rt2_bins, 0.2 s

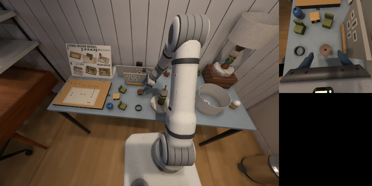R 544 81 105, 5 50 -87, 99 -10 0, 82. Base. Camera -2 146 752, 60 -3 -80, -6 -100 0

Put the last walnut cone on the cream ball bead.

0 129 132 117 128 127 130 66 128 128 128
